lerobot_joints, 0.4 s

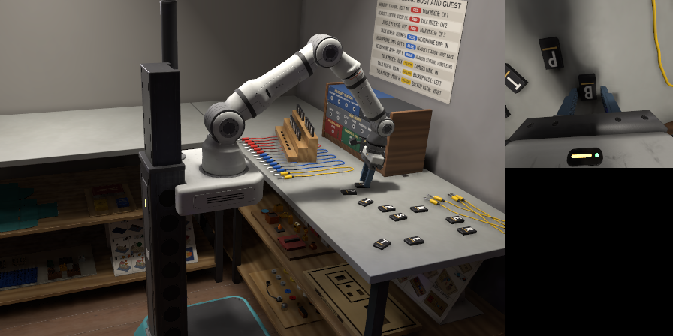R joints 5 51 92 4 47 10, 609 -35 20, -16 6 -99, 30 96 1, 44. Torso joints 519. Base. Camera -491 -1542 796, 36 85 -38, 92 -38 3
{"j1.pos": 4.6, "j2.pos": 50.7, "j3.pos": 92.3, "j4.pos": 3.5, "j5.pos": 46.6, "j6.pos": 10.0, "grip.pos": 40, "t1.pos": 518.7, "forward.pos": 0.0, "left.pos": 0.0, "turn_left.pos": 0.0}

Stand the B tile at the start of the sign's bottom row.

{"j1.pos": 6.2, "j2.pos": 63.8, "j3.pos": 69.2, "j4.pos": 6.5, "j5.pos": 78.8, "j6.pos": 7.6, "grip.pos": 40, "t1.pos": 518.8, "forward.pos": 0.0, "left.pos": 0.0, "turn_left.pos": 0.0}
